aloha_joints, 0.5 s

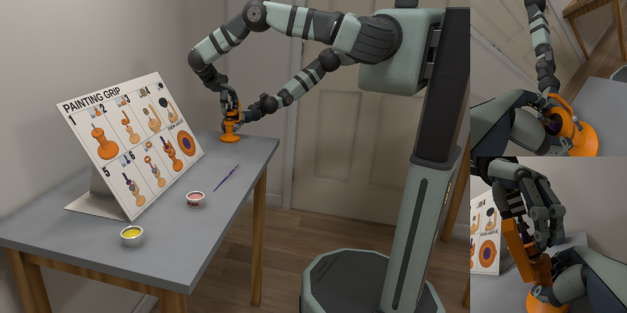R joints 71 -2 53 53 -23 -5 -15, 532 207 842, -25 87 -41, 95 30 5, 25, tips 13 21 105, 19 59 105, 3 57 105, -10 56 102. L joints 108 16 -9 59 -64 -47 -51, 531 208 911, -17 -2 -98, -8 100 -1, 48, tips 14 -7 105, 20 -68 105, 5 -69 105, -8 -34 51. Torso joints 744. Base. Camera -244 1151 1258, 57 -72 -40, -78 -62 0
[1.879, 0.278, -0.155, 1.030, -1.123, -0.825, -0.889, 0.60, 0.014, -0.007, 0.105, 0.020, -0.068, 0.105, 0.005, -0.069, 0.105, -0.008, -0.034, 0.051, 1.231, -0.041, 0.933, 0.930, -0.394, -0.079, -0.266, 0.31, 0.013, 0.021, 0.105, 0.019, 0.059, 0.105, 0.003, 0.057, 0.105, -0.010, 0.056, 0.102, 0.744, 0.000, 0.000, 0.000]

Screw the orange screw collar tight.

[1.733, 0.339, 0.080, 0.766, -1.178, -1.159, -0.921, 0.41, 0.012, -0.021, 0.104, 0.020, -0.062, 0.105, 0.005, -0.064, 0.104, -0.008, -0.035, 0.048, 1.224, -0.045, 0.932, 0.919, -0.391, -0.086, -0.263, 0.12, 0.013, 0.034, 0.102, 0.018, 0.050, 0.103, 0.003, 0.054, 0.104, -0.011, 0.056, 0.102, 0.744, 0.000, 0.000, 0.000]
